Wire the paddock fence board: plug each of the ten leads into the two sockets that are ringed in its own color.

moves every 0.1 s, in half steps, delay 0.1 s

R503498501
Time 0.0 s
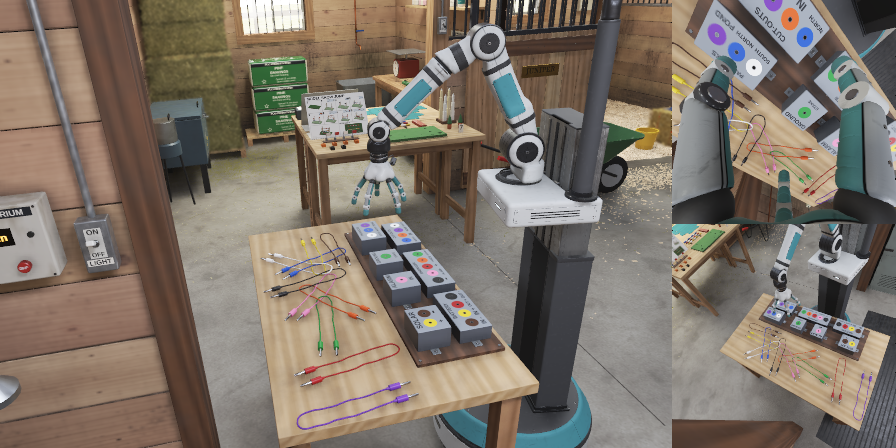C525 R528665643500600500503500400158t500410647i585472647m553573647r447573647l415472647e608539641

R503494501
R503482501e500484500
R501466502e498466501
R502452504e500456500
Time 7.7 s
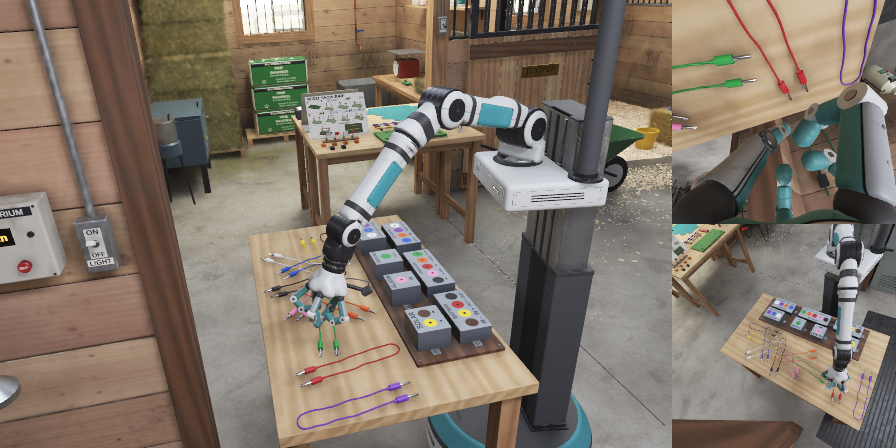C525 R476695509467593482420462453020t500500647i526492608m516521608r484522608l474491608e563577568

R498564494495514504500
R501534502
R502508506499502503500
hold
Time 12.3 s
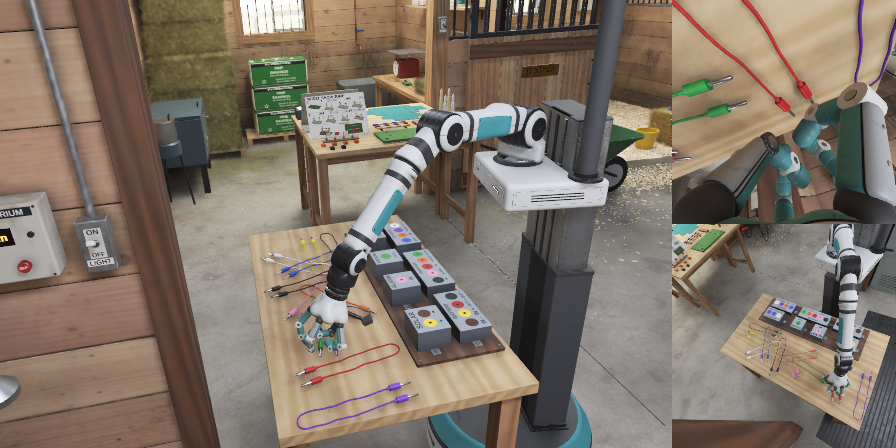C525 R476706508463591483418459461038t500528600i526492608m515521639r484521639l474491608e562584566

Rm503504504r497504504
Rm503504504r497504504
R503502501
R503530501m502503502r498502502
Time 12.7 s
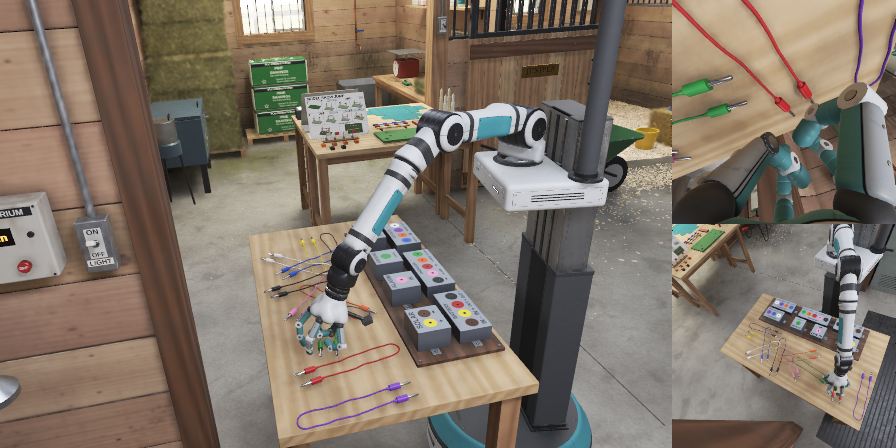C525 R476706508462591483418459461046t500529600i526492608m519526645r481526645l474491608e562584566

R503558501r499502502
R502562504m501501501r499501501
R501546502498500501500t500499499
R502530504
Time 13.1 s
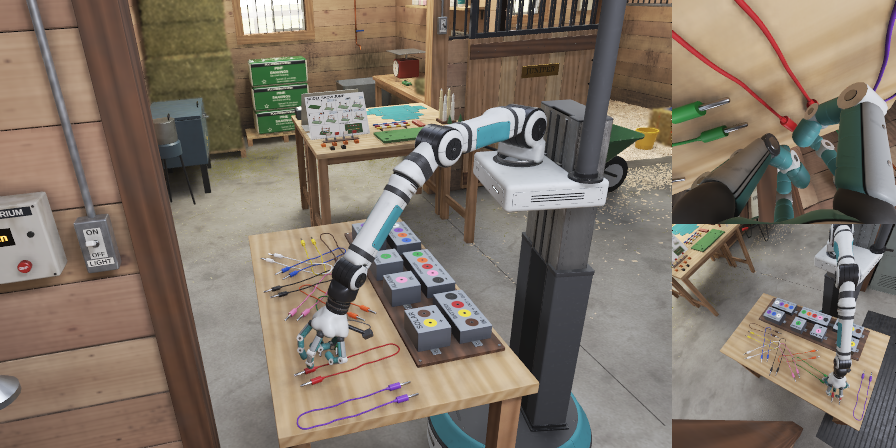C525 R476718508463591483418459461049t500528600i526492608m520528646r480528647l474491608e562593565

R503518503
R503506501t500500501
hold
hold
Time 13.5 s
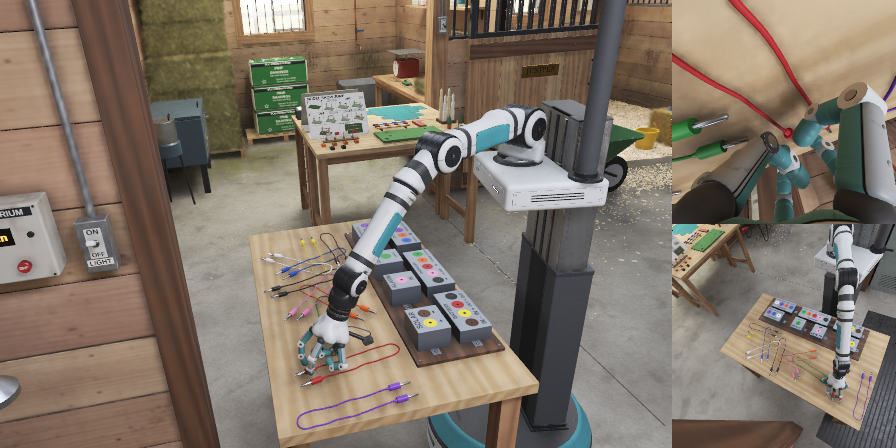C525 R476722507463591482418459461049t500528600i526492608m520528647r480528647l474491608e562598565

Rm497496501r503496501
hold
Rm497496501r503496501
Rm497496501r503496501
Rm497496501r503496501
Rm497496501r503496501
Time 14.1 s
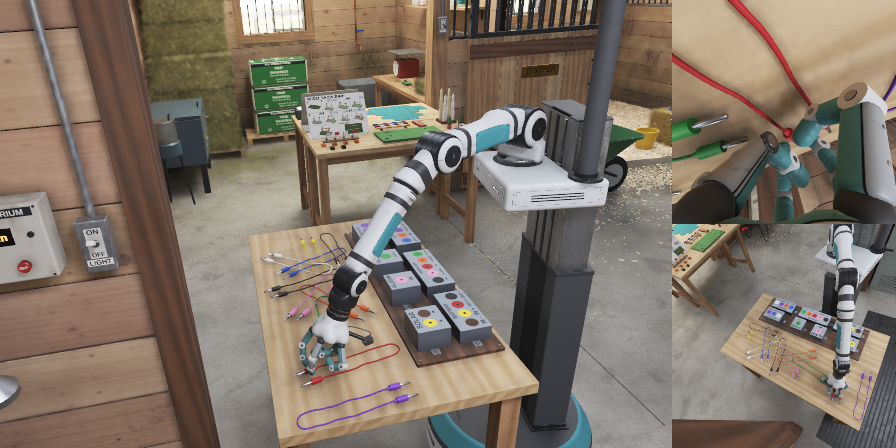C525 R476722507463591482418459461042t500528600i526492608m517524648r483524648l474491608e562598565

Rm497495500r503495500
Rm496494499r504494499
Rm495494498r505494498
Rm496494498r504494498
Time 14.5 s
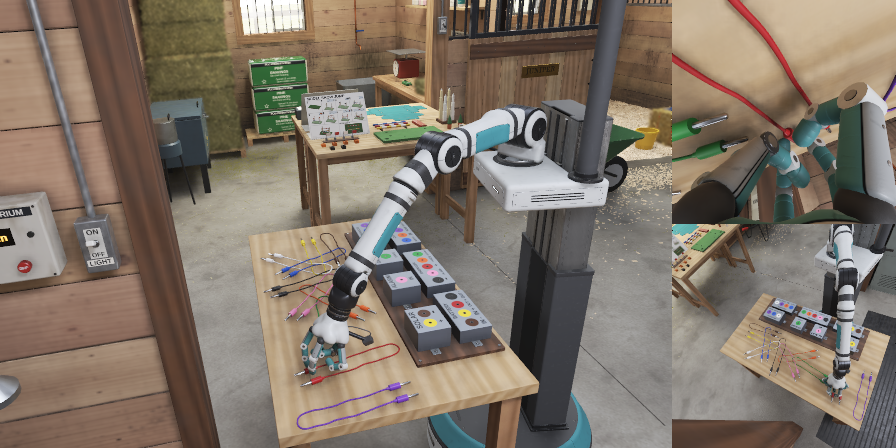C525 R476722507463591482418459461033t500528600i526492608m514518648r486518648l474491608e562598565

Rt500500499m494494497r506494497
Rt500500498m494494497r507494497
Rm492495497r509495497
Rm490496497r510496496
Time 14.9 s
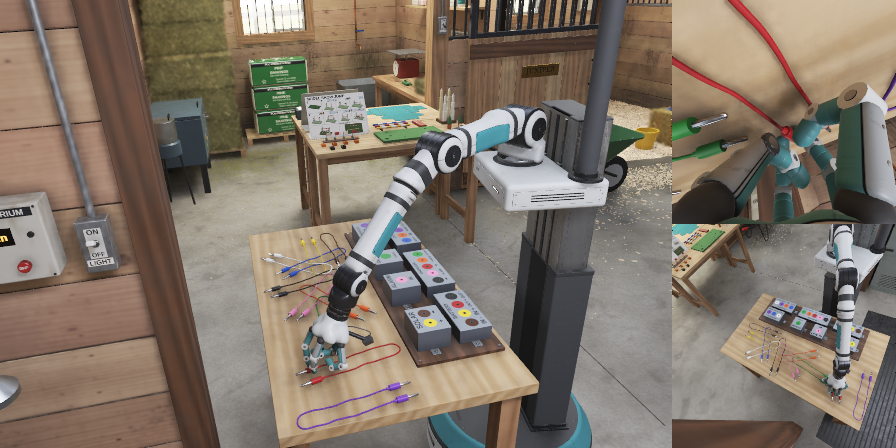C525 R476722507462591482418458461027t500528599i526492608m512514647r488513647l474491608e562598565

Rt500500501m488497496r512497496
R503496503m488497495r512497495
R503488503
R502476504
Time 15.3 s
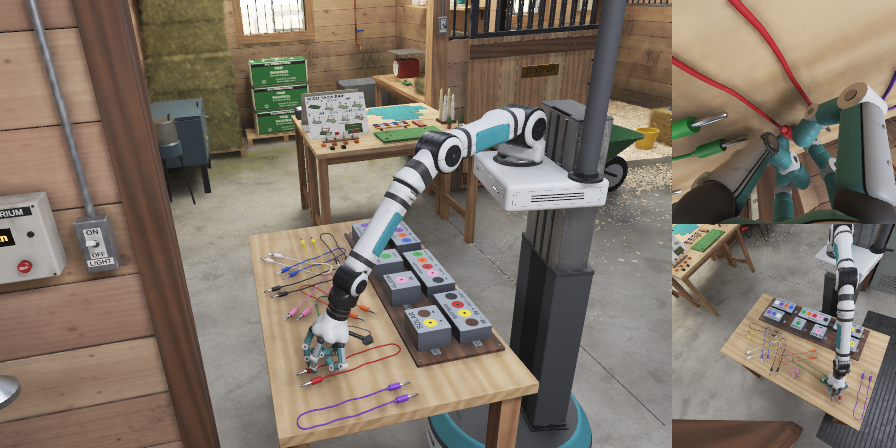C525 R476721508462591482418459461025t500528599i526492608m512512647r488512647l474491608e562597565

R501462502499502498500
R501438502493510490500
R501416502488518483500
R499400503484520479500
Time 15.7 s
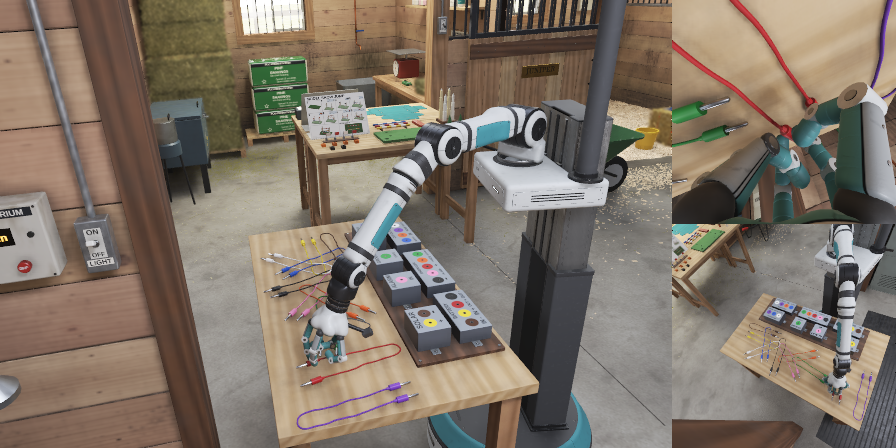C525 R476711508466592481414461467025t500528600i526492608m512512647r488512647l474491608e561587567

R502402504482520479500
R502436504488512488500
R501476502
hold
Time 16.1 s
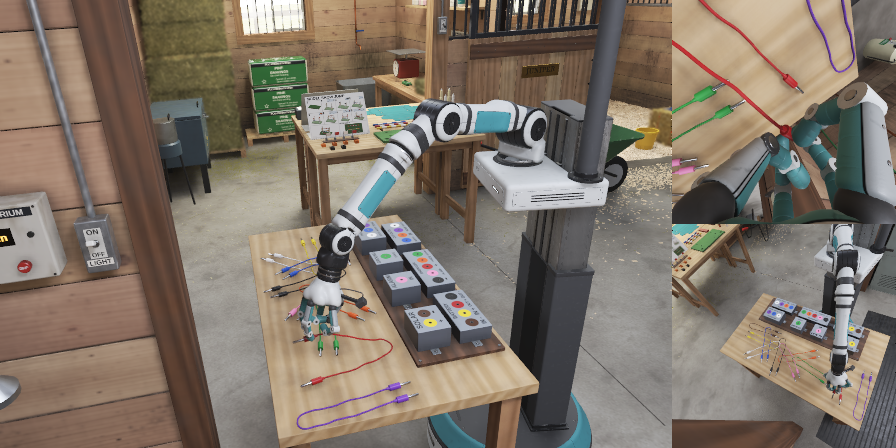C525 R476695508474593476407469480025t500528600i526492608m512512647r488512647l474491608e561578570

hold
hold
R520470511494510487500
R537444521490518476500
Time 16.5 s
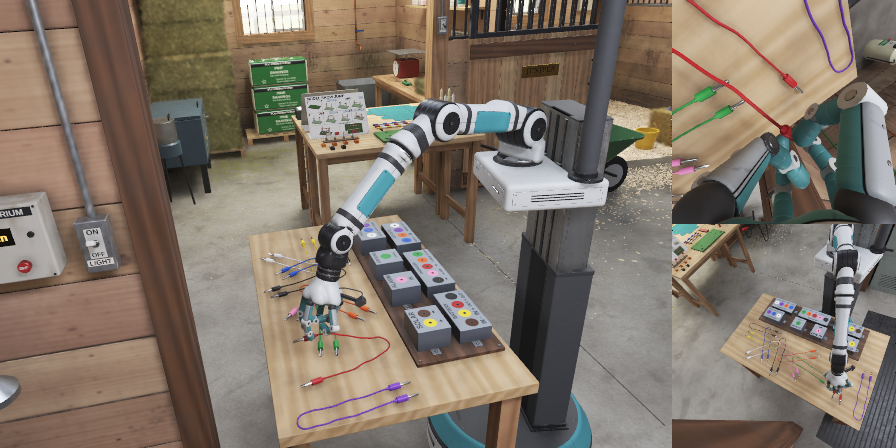C525 R476696507474594476407469480025t500528600i526492608m512512647r488512647l474491608e561578570

R551438528488522472500
R564454533487522471500
R568466536487522471500
R571474539487522471500
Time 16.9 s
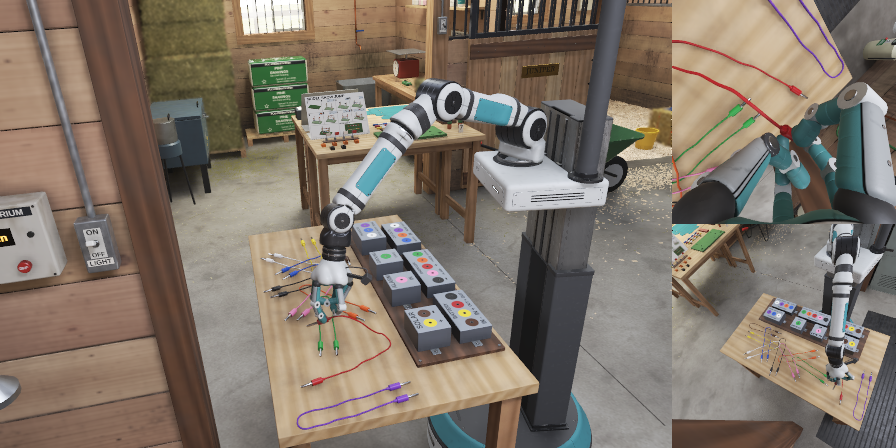C525 R486685512488595471401487497025t500528600i526492608m512512647r488512647l474491608e563564575

R573478538487520471500
R573480538487520471500
R575482537487522471500
R576484539487522471500
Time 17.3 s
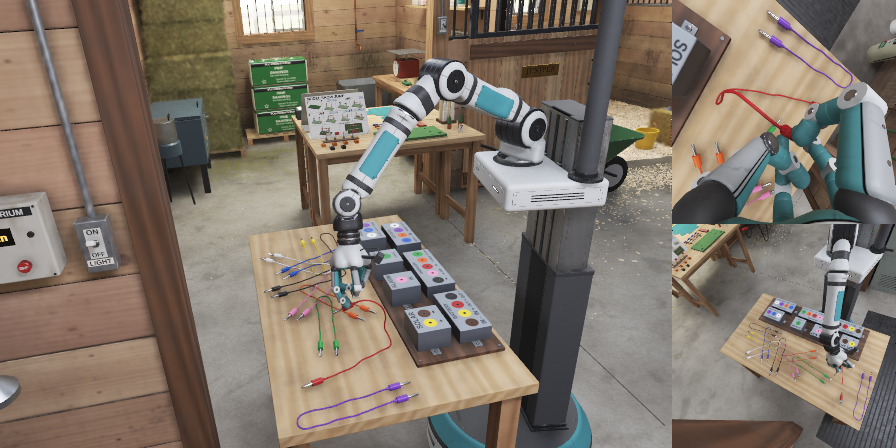C525 R504680521505592461402511515025t500528600i526492608m512512647r488512647l474491608e567551582

R574488540487520471500
R574490540487520471500
R576492539487522471500
R575492537487522471500
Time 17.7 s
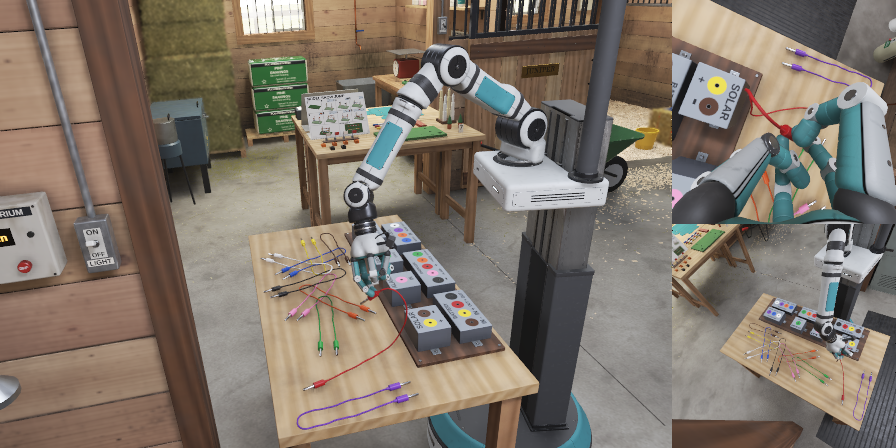C525 R519678528515586452409531527025t500528600i526492608m512512647r488512647l474491608e568545587

R576494539487520471500
R576496539487520471500
R576498539488520472500
R576500539488520472500
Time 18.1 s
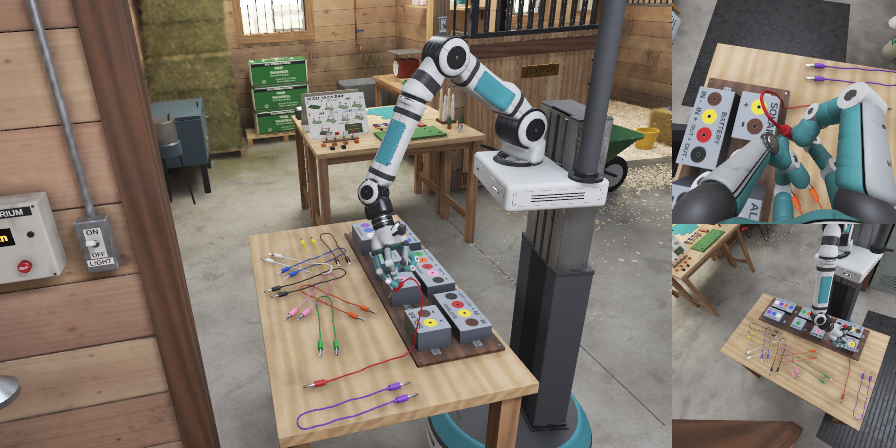C525 R535677536524577441424553537025t500528600i526492608m512512647r488512647l474491608e569541593

R576502539487522471500
R576502539487522471500
R578506538487520471500
R578508538487520471500
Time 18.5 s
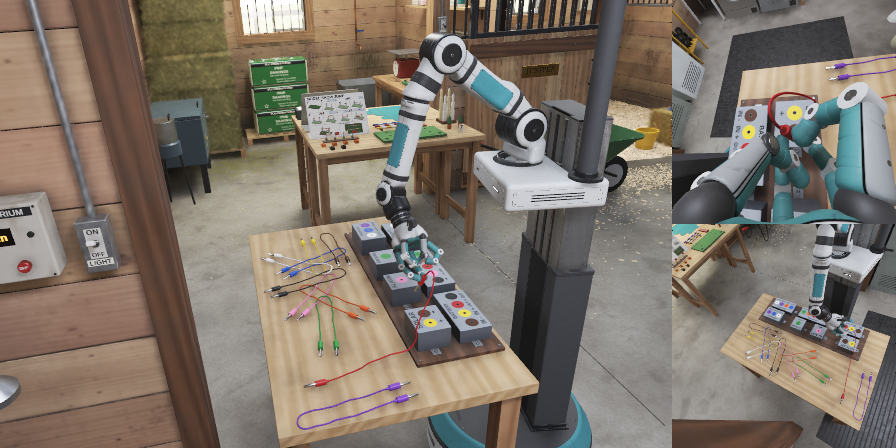C525 R552677543529565430444571543025t500528600i526492608m512512647r488512647l474491608e568541598

R576512539488520472500
R575516537488520472500
R572526536487522471500
R564538531488520472500
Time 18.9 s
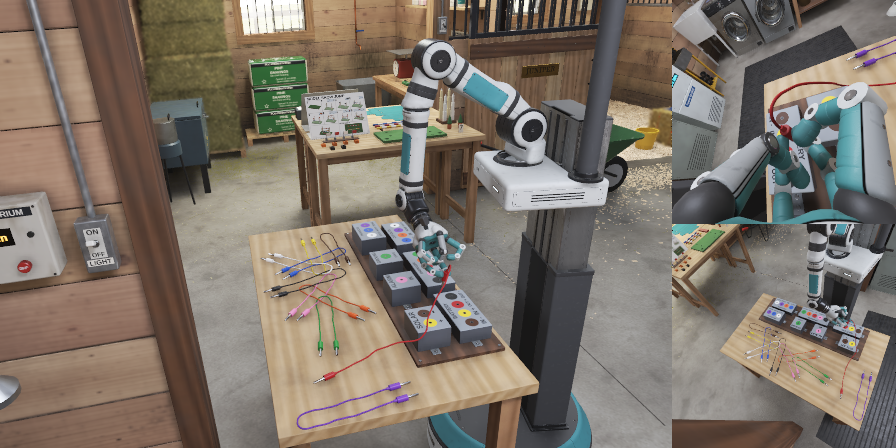C525 R570680552529550418471586542025t500528600i526492608m512512647r488512647l474491608e560549606

R539548520489514481500
R517552510494510487500
R506542504497504493500
R503528501
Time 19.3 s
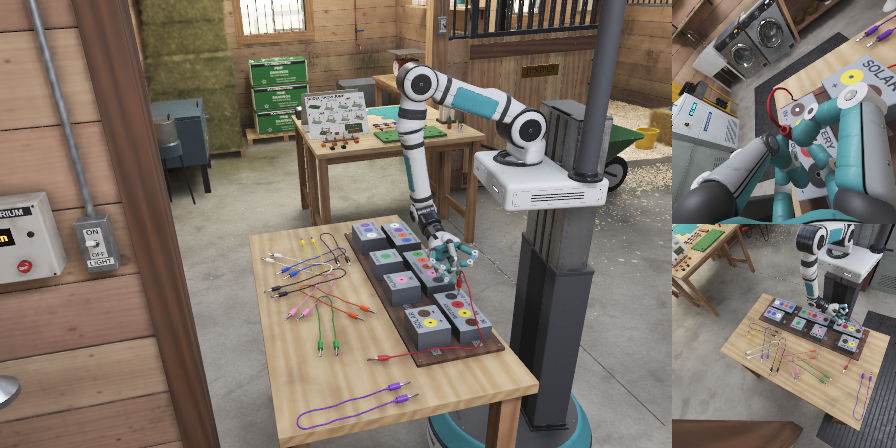C525 R577690555526541413488591539025t500528600i526492608m512512647r488512647l474491608e551564609

hold
R502502504
hold
hold
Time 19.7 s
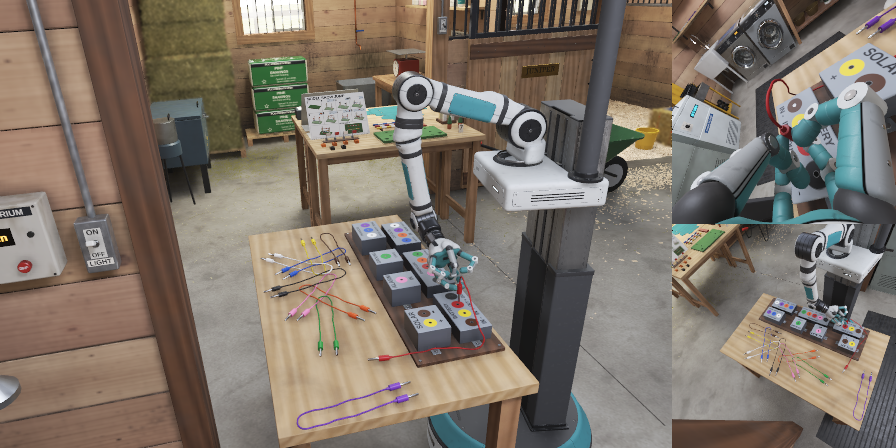C525 R577693555527540412488592538025t500528600i526492608m512512647r488512647l474491608e550566609

R498500501
R498504501497502499500
R501506502
R502508504500500500500
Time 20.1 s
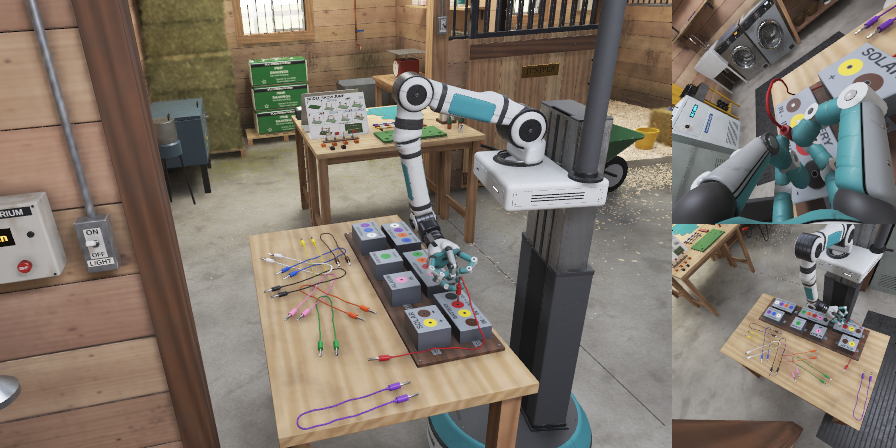C525 R576693555526540412488592538025t500528600i526492608m512512647r488512647l474491608e550567610

R501510502
R501510502
R501510502
R503510503
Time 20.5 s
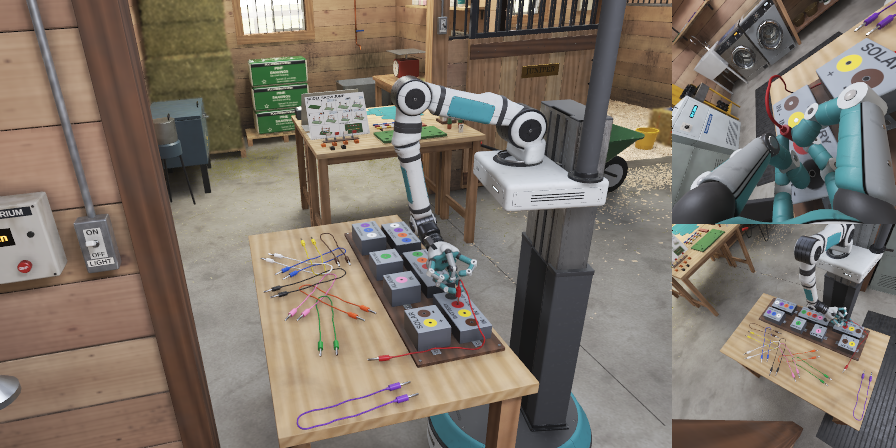C525 R576696555526540412488592538025t500528600i526492608m512512647r488512647l474491608e549570610

R503506503
hold
hold
Rm503504500r497504500
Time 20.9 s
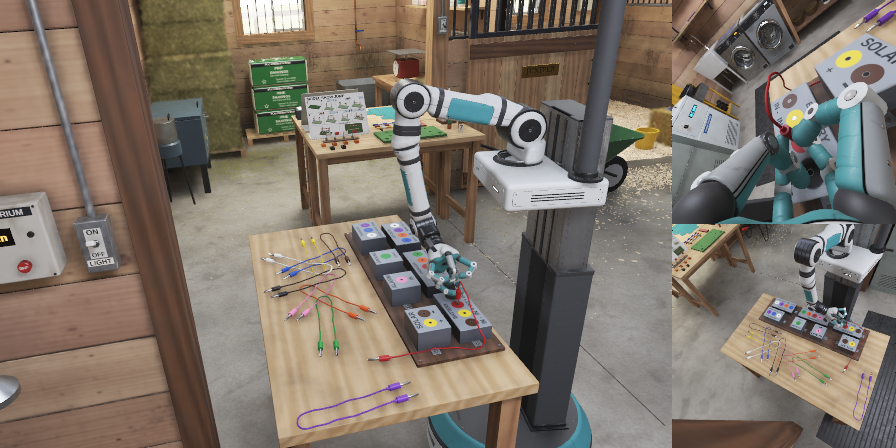C525 R576697555526540412488592538025t500528600i526492608m512512647r489512647l474491608e548571610

hold
Rt500500499m503504500r497504500
Rm503504500r497504500
Rm502505500r498505500
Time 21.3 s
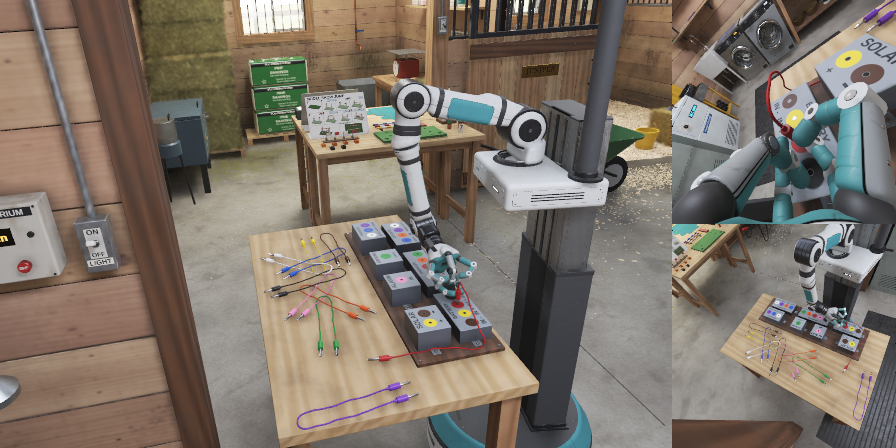C525 R576697555526540412488592538030t500528599i526492608m514515647r486515647l474491608e548571610

Rt500500501m501505500r498505500
Rm501505499r499505499
Rm502505499r498505499
Rm503505500r498505500
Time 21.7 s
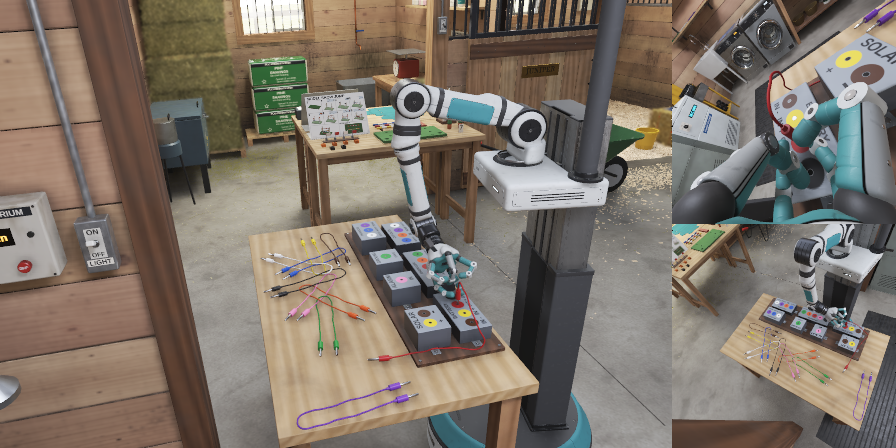C525 R576697555526540412488592538038t500528600i526492608m516521646r484521646l474491608e548571610

Rm504506500r496506501
Rr497505501
Rt500500499
R501496502501498502500t500501500
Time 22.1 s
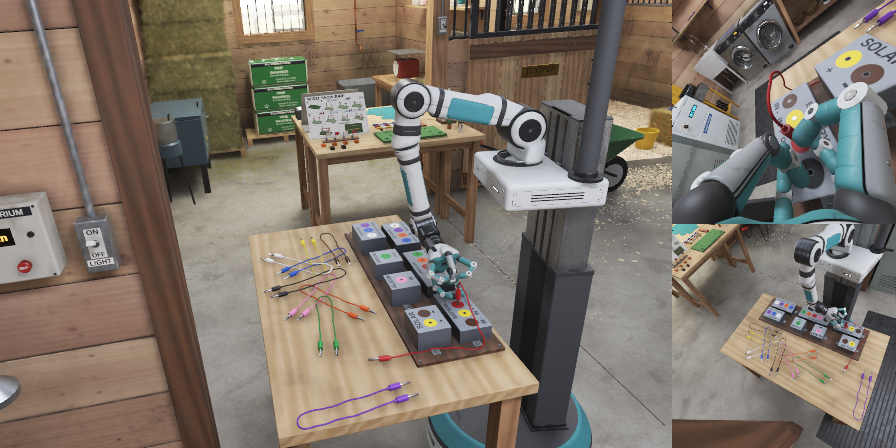C525 R576697555526540412488592538046t500528600i526492608m520526646r481526647l474491608e548571610

R501486502508494508500
R502476499516488513500t500500501
R504478498522484516500
R502484499524482520500
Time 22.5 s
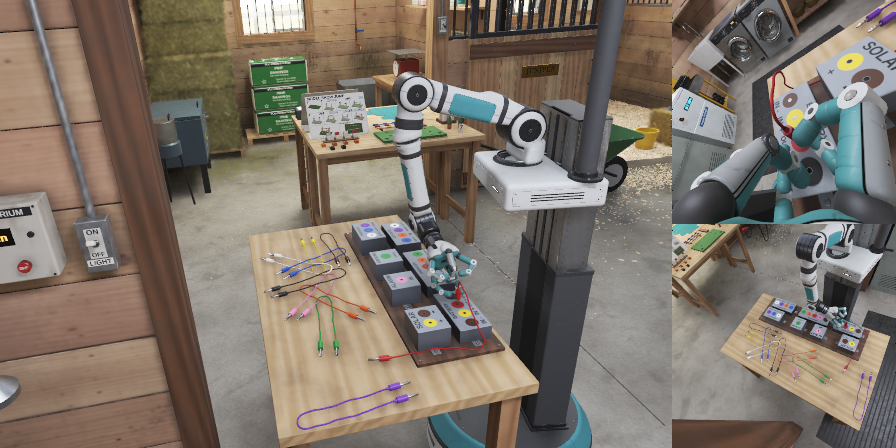C525 R576695555528546416482589543049t500529600i526492608m520527646r480528647l474491608e551564607

R500486500525482522500
R502486499524482520500
R503486501524482520500
R502488499526480519500
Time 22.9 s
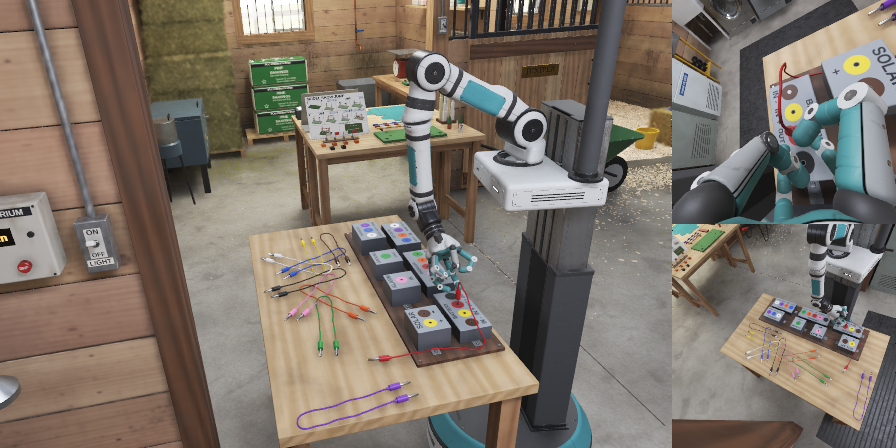C525 R576693555530565430462575554048t500528600i526492608m520527646r480528647l474491608e560550600

R502488499526480519500
R502486499525482522500
R504486498525482522500
R504488498526482519500
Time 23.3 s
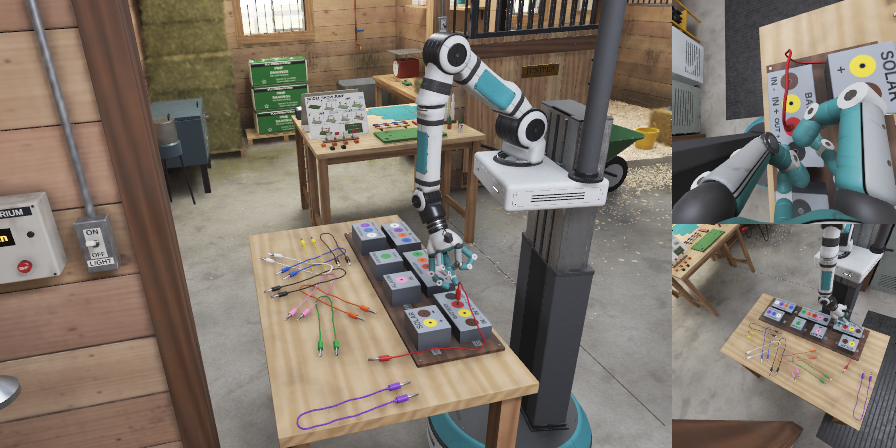C525 R576691555527581449444557560048t500528601i526492608m520527646r480528647l474491608e572539593

R504490498526482519500
R504490498524482520500
R504488498524482520500
R503488497526482519500
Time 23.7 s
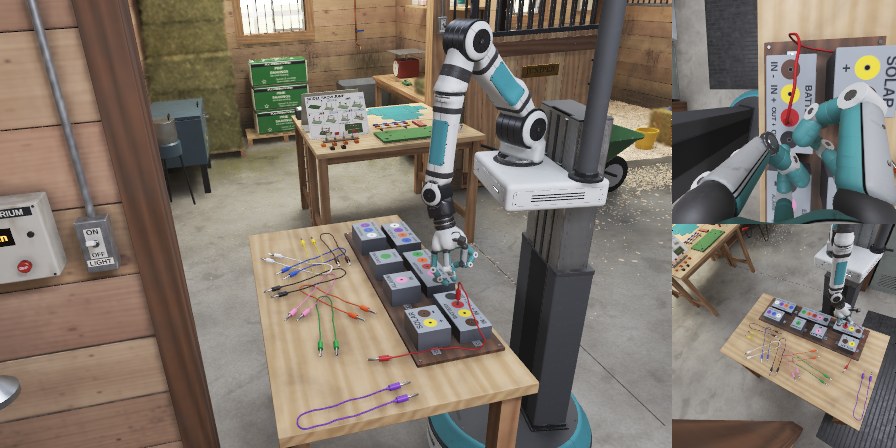C525 R576689555520593469428535560048t500528600i526492608m520527646r480528647l474491608e583531587

R503490497523484518500
R503492497518486516500
R502492499517488514500
R503494501516488513500
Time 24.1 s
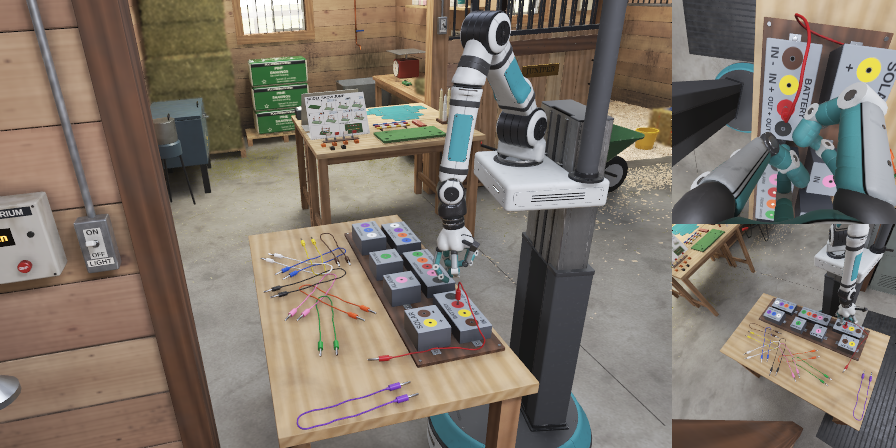C525 R576687555509599487418515555048t500528601i526492608m520527646r480528647l474491608e592528582

R503494501514490511500
R502496499514490511500
R502496499
R503498501503498503500
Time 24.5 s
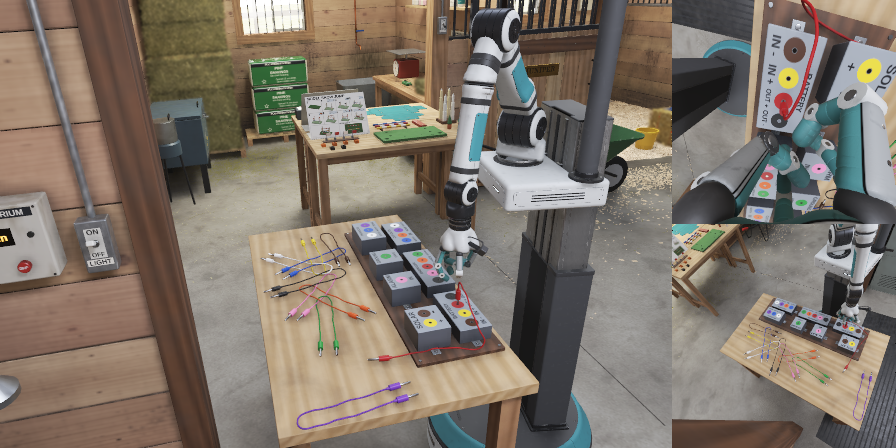C525 R576686554501600498413501548048t500528600i526492608m520527646r480528647l474491608e597527579

R502498504
hold
hold
hold
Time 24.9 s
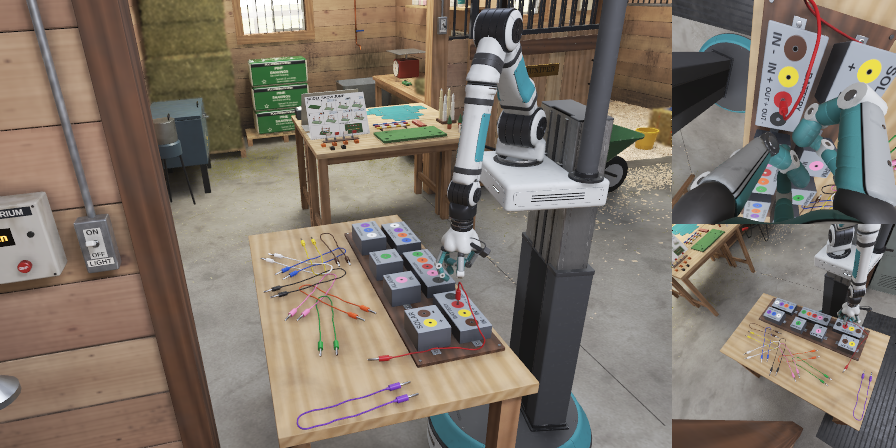C525 R576686554499600500412500548048t500528600i526492608m520527646r480528647l474491608e598527579

hold
R501500502
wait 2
Rt500497509m498497500r502497500
R502498504t500485529
